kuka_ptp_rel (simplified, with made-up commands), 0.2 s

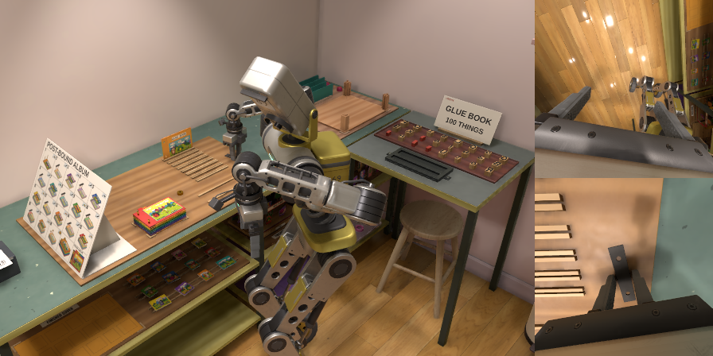R joints 93 131 -109 112 -99 76 -149, 128 -562 21, 0 0 -100, -74 -67 0, 29. L joints 22 117 6 116 127 -104 26, 272 378 329, 0 0 -100, 0 -100 0, 110. Torso joints 369. Base. Camera 483 1423 1185, -20 -82 -54, -97 25 -1

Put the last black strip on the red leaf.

R: PTP_REL {A1 0.01, A2 0.02, A3 -0.05, A4 0.02, A5 -0.05, A6 -0.08, A7 0.01}
R: GRIP(16.3)
